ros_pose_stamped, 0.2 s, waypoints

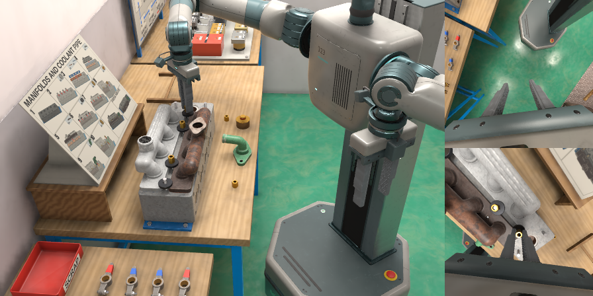R 452 -329 156, -1 0 -100, 10 -100 0, 16. L 354 403 289, 0 0 -100, -100 2 0, 58. Base. Camera 955 901 970, -36 -71 -60, -88 48 -4
right_pose: {position: {x: 0.4520, y: -0.3293, z: 0.1563}, orientation: {x: -0.999, y: -0.049, z: 0.003, w: 0.000}}
right_gripper: {position: 0.0162}
left_pose: {position: {x: 0.3539, y: 0.4025, z: 0.2890}, orientation: {x: -0.701, y: 0.713, z: -0.001, w: 0.001}}
left_gripper: {position: 0.0577}
base: {forward: 0.0000, left: 0.0000, turn_left: 0.000}

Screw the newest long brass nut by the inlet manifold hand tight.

right_pose: {position: {x: 0.4549, y: -0.3282, z: 0.1556}, orientation: {x: -0.961, y: 0.277, z: 0.002, w: -0.003}}
right_gripper: {position: 0.0000}
left_pose: {position: {x: 0.3544, y: 0.4025, z: 0.2888}, orientation: {x: -0.701, y: 0.713, z: -0.001, w: 0.000}}
